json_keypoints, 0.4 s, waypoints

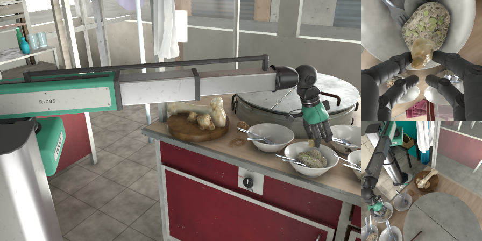R -14 -983 117, -2 -33 -94, 100 -7 0, 21, tips 18 -17 147, 18 20 147, -18 12 146, -18 -12 146. Camera -937 -371 707, 89 -13 -44, -17 -99 -4
{"arm": {"points": [-11.6, -943.5, 230.7, -35.0, -981.4, 117.4, 6.4, -984.3, 117.4], "thumb": [17.9, -17.1, 147.4], "index": [18.4, 20.4, 147.2], "middle": [-18.4, 12.4, 146.1], "ring": [-18.4, -12.0, 146.0]}}

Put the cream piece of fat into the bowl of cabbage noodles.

{"arm": {"points": [-11.6, -942.7, 182.8, -27.5, -981.4, 69.6, -1.2, -983.3, 69.6], "thumb": [17.9, -14.2, 146.6], "index": [18.4, 15.9, 146.6], "middle": [-18.4, 12.6, 146.1], "ring": [-18.4, -11.5, 146.1]}}
